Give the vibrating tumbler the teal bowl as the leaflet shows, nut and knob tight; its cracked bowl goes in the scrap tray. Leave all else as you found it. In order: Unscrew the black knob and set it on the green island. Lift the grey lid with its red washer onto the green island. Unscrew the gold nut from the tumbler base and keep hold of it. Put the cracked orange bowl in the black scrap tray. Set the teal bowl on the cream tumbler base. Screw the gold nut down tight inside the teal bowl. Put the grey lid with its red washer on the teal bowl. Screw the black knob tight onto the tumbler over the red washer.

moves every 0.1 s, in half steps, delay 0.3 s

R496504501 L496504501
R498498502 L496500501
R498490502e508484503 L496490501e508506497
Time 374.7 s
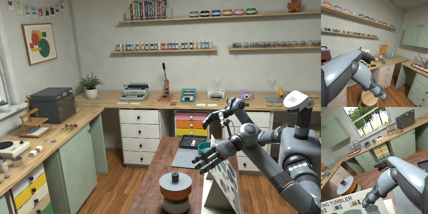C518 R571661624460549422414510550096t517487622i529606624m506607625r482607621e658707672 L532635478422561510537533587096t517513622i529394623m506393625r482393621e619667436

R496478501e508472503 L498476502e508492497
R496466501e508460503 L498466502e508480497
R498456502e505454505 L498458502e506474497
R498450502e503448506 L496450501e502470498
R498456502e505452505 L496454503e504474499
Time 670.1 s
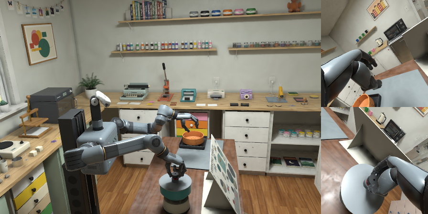C518 R510691547499600501600501500026t516524624i525568625m506566624r487542557e400648514 L544677661545589503411545493044t516483623i526423625m506423625r485423621e474704723

R498502500498606500500e575450542
R498502500498604500500
R498502500500604502500e579458557
R498502500500606502500
R498502500500606502500e574474562
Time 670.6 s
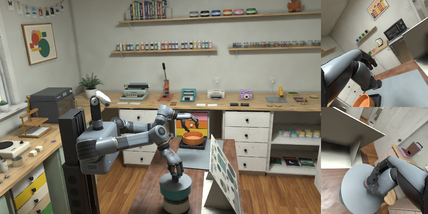C518 R510691547500600501556501417026t517524624i525568625m506565624r487542557e415639521 L544677661545589503411545493044t516483623i526423625m506423625r485423621e474704723

R498502502500602502500e565472569
R500502502500590502500e551470571
R500500502500572500500
R500500502500542500500e520494529
R500502500500516500500
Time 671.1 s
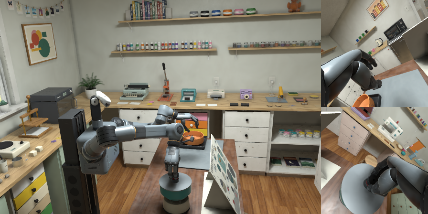C518 R510691547500600501463501407026t517523624i525567625m506565624r487542557e434630537 L544677661545589503411545493044t516483623i526423625m506423625r485423621e474704723

hold
hold
R498500500500496500500t501512497i499492498m500497499r500501499
R498500500500492500500t500505499i500497499m500499499r500501500
R500502500500482500500t500499500i500501500m500501500r500499500
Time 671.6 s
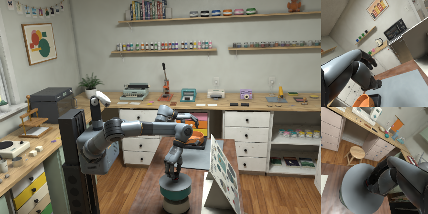C518 R510692547500600500433500426026t516523624i525567625m506565624r487542557e440628545 L544677661545589503411545493044t516483623i526423625m506423625r485423621e474704723

R500500500500466500500t500499500m500501500r500499501
R500500500500434500500t500498500i500502500m500502500
R500502500500408498500t500498500i500502500m500502500e439494456
R500502500500394498500t500496500i500505500m500506500r500500501
R500502500500392498500i500505500m500508500r500499504
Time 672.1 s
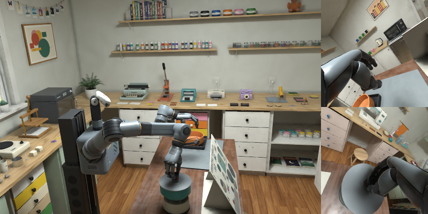C518 R510691547500600500445500417029t516521624i526569625m506566624r487542557e437628543 L544677661545589503411545493044t516483623i526423625m506423625r485423621e474704723

R500504498500392498500t500498500m500506500r500499505e418530435
R502506498500394498500t501501500i500501500r500499506e418550433
R502504500500394498500r500499505
R500504498500394498500
R500504498500394498500r500500502
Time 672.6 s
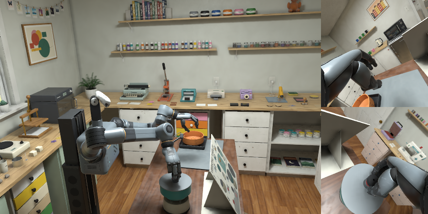C518 R510691547499600501535501406040t516518624i526575625m506574624r487541561e419631528 L544677661545589503411545493044t516483623i526423625m506423625r485423621e474704723

R502504500502392498500
R504504501502398498500
R504502499502404498500
R502502500502408500500
R502502500502408500500
